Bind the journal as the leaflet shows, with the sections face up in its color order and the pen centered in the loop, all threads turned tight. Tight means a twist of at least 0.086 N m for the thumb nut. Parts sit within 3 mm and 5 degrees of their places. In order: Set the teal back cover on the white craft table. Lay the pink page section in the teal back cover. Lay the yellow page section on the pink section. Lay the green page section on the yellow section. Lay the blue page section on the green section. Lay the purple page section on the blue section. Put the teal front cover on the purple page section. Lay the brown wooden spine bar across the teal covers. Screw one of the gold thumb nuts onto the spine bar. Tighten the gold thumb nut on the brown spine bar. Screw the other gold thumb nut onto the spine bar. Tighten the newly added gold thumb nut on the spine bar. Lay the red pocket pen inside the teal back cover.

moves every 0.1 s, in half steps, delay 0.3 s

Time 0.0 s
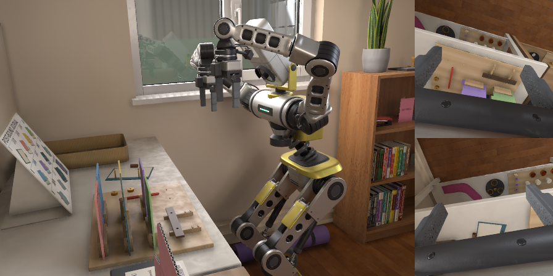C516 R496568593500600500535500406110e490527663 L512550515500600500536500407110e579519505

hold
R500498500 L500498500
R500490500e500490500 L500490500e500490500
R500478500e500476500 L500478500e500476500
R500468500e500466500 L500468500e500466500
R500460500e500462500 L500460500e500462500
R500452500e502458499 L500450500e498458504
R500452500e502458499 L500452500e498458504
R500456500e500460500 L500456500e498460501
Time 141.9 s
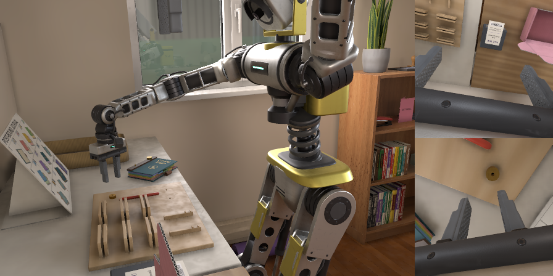C516 R414611522500600500440500420038e464543573 L482498412500600500526500403110e548467396

R501540487
R501534494
R502520499
R500506500
hold
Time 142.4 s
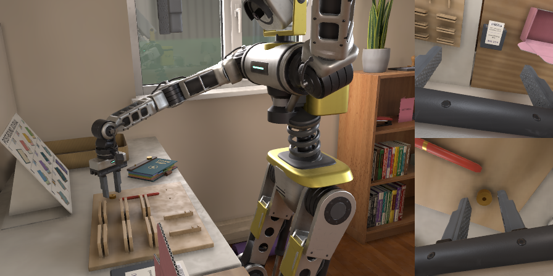C516 R415622515500600500440500420038e464548565 L482498412500600500526500403110e548467396

R500500500500500500462
hold
hold
hold
hold
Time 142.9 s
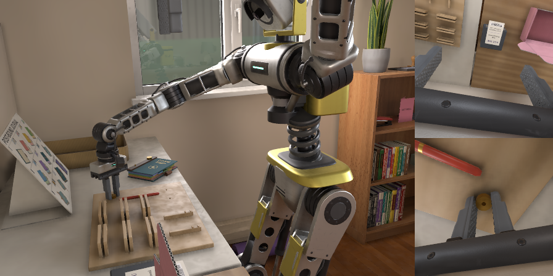C516 R415624515500600500440500420020e465549565 L482498412500600500526500403110e548467396

hold
R499472506500496500500
R499450520500488500500
R498460556500476500500
R499484594499462498500
R500490613499452498500
R502488616500448500500
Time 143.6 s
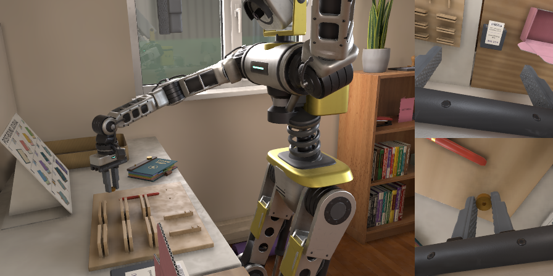C516 R415617521499600500448500414020e465546571 L482498412500600500526500403110e548467396

R505486617502446499500
R505486614502446499500
R505490609500454500500
R507494603500464500500
R505496585500474500500
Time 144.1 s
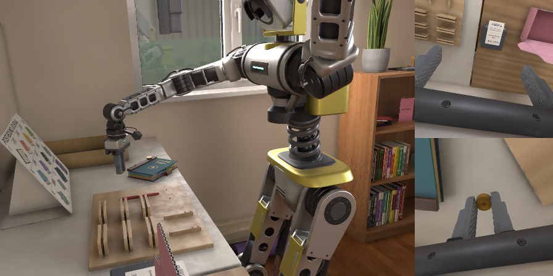C516 R416613553500600500495500400020e473541593 L482498412500600500526500403110e548467396

R504498562502484499500
R503500534
R500500512
hold
hold
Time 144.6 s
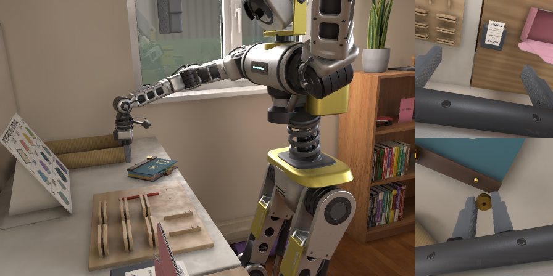C516 R418612573500600500516500401020e480538603 L482498412500600500526500403110e548467396

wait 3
R517508503498492501500
R533518507498484501500
R528518506500486500500
R514512503
R506510501500498500500
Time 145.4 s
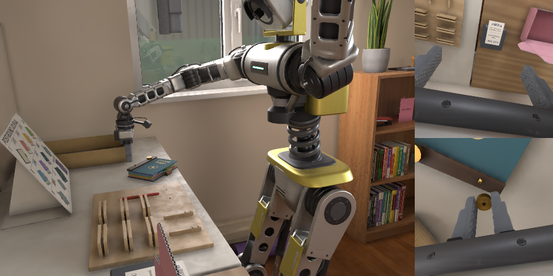C516 R420613574500600500520500402020e483538605 L482498412500600500526500403110e548467396

R503510501
R500510500
R500510500
hold
hold
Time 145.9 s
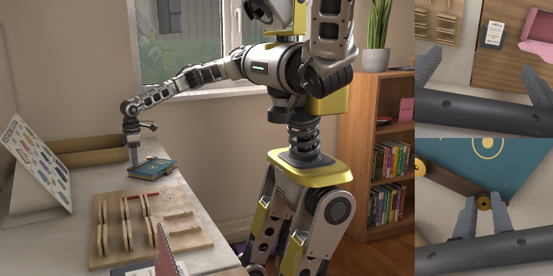C516 R423617574500600500525500403020e483538606 L482498412500600500526500403110e548467396

hold
R500504500500550500500
R500504500500598500500
R500504500500616500500
R500504500500618500500
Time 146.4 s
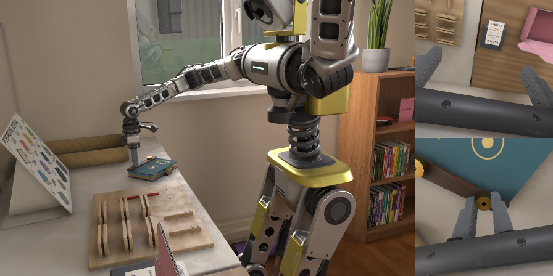C516 R423618574500600500520500402020e483538606 L482498412500600500526500403110e548467396

R500504500500618500500
R500504500500618500500e500496500
R500504500500618500500
R500504500500618500500
R500504500500618500500
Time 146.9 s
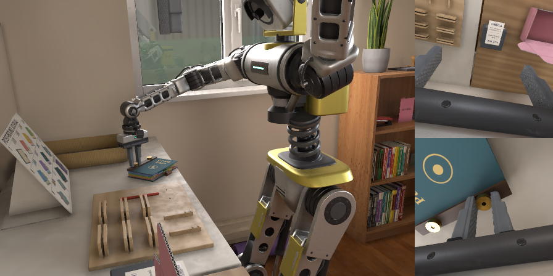C516 R423618574500600500416500446020e483539605 L482498412500600500526500403110e548467396

R500504500500618500500
R500504500500618500500
R500504500500618500500
R500504500500618500500
R500502500500618500500
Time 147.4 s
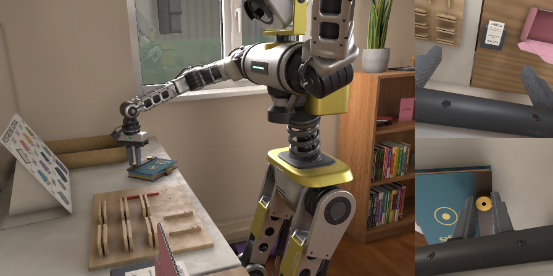C516 R423618574500600500409500542020e483540605 L482498412500600500526500403110e548467396

R501502502500618500500
R501502502500616500500
R501502502500616500500e497498499
R501502502500618500500
R501502502500618500500
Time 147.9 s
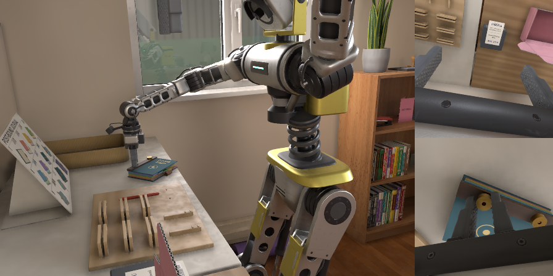C516 R423618574500600500498500600020e484541605 L482498412500600500526500403110e548467396

R501502502500616500500
R500502500500616500500
R502502499500616500500
R502502499500616500500
R502502499499618498500
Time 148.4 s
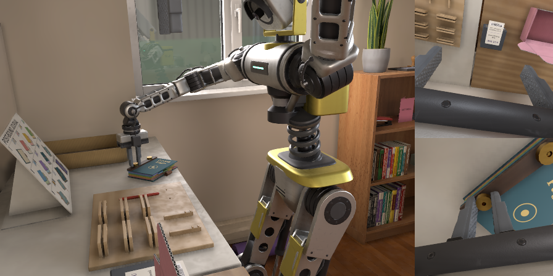C516 R423618574500600500593500536020e484542605 L482498412500600500526500403110e548467396

R502502499499618498500
R502502499500608500500
R500502500500566500500
R500502500500524500500
hold
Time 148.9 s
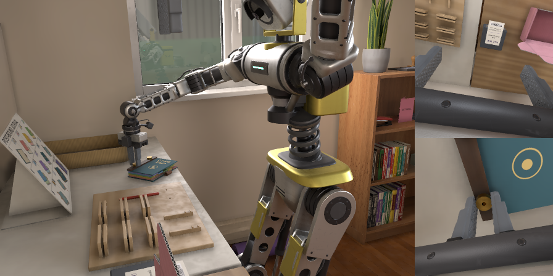C516 R423618574500600500575500434020e485543605 L482498412500600500526500403110e548467396

hold
R500502500500498500511
R499500498500490500500
R499500498500450500500e494492499
R499500498500406500500
R500500500500386500500
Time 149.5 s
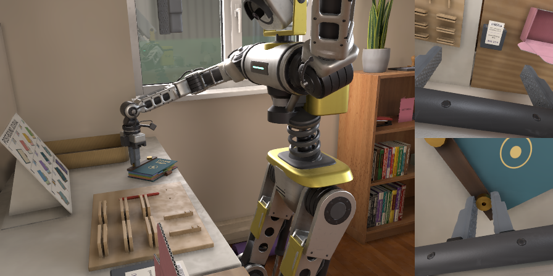C516 R423618574500600500568500427020e485543605 L482498412500600500526500403110e548467396

R500500500500384500500
R500500500500384500500
R500500500500382500500
R500500500500382500500
R498500501500384500500
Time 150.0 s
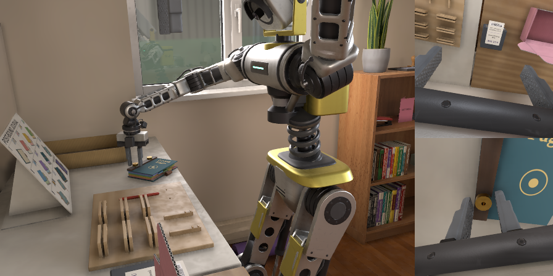C516 R423618574500600500600500499031e485542605 L482498412500600500526500403110e548467396

R498500501500384500500
R500500500500384500500
R500500500500384500500
R500498500500382500500
R500500500500382500500e498490501
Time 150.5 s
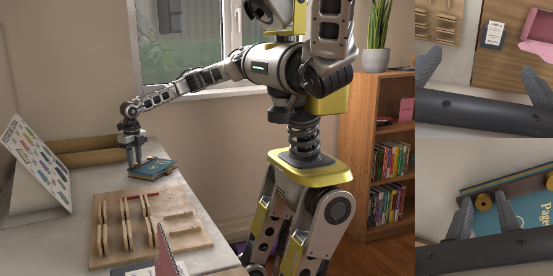C516 R423618574500600500545500589031e484541605 L482498412500600500526500403110e548467396

R500500500500384500500
R500500500500384500500
R500500500500384500500
R500500500500384500500
R500500500500382500500
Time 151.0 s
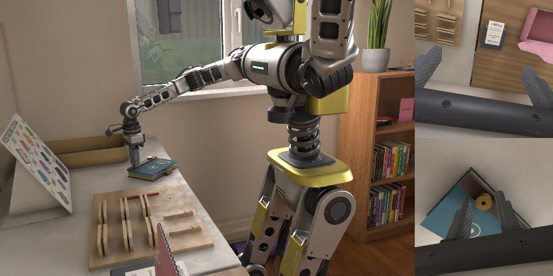C516 R423618574500600500440500580031e484540605 L482498412500600500526500403110e548467396

R500500500500382500500
R500500500500384500500
R500500500500384500500
R500500500500384500500
R500500500500384500500
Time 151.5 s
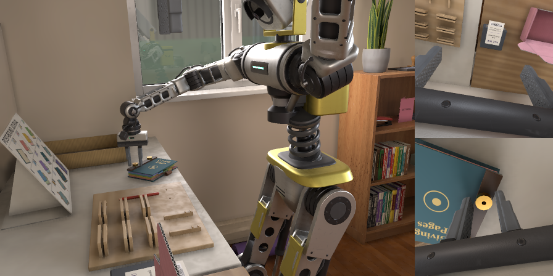C516 R423618574500600500404500471031e484540605 L482498412500600500526500403110e548467396

R500500500500382500500
R500500500500382500500
R500500500500392500500e494490499
R500500500500434500500
R500500500500476500469
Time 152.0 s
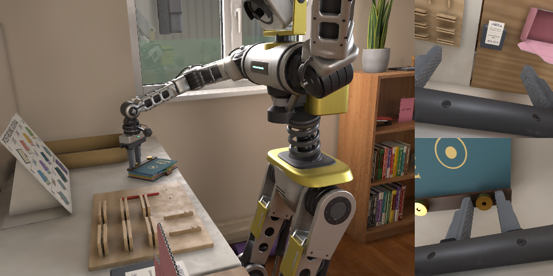C516 R423618574500600500484500401031e484539606 L482498412500600500526500403110e548467396

R500500500
hold
hold
hold
hold
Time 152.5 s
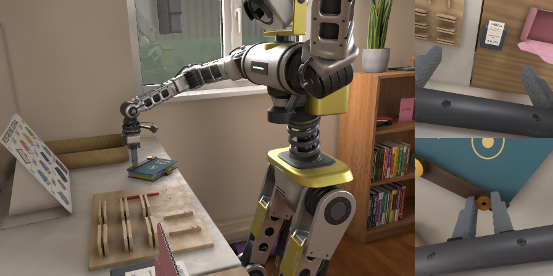C516 R423618574500600499525499403020e483538605 L482498412500600500526500403110e548467396

R500500500500550500500
R500500500500600500500
R500500500500616500500
R500500500500616500500
R500500500500616500500
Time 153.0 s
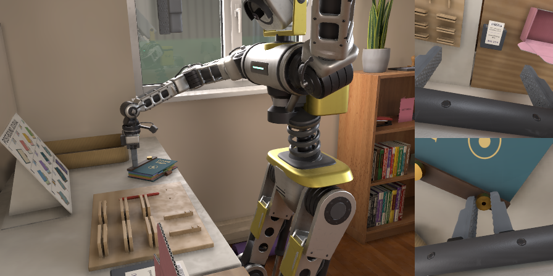C516 R423618574500600500499500400019e483538605 L482498412500600500526500403110e548467396

R500500500500616500500
R500500500500616500500
R500500500499618498500
R500500500499618498500
R500500500500616500500
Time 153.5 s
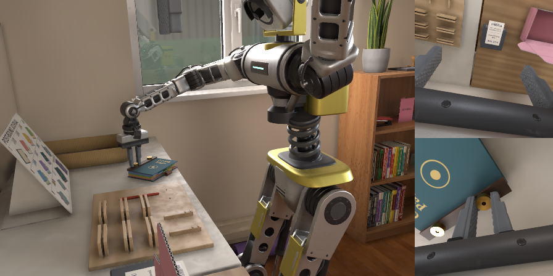C516 R423618574499600500416500446019e484539606 L482498412500600500526500403110e548467396

R500500500500616500500
R500500500500618500500
R500500500500618500500e497496499
R500500500500616500500
R500500500500616500500
